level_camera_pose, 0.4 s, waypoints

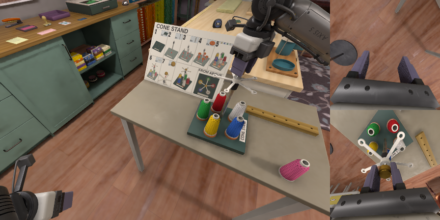R 235 241 399, 0 100 0, 85 0 52, 27. L -296 446 84, -5 95 32, 99 1 14, 66. Base. Head -32 47. Camera 525, 0 73 68, 100 0 0
R559560350500600500585500552027 L426612271495595532599501514066 B500500500 E500500

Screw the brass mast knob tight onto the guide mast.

R559562350500600500585500552023
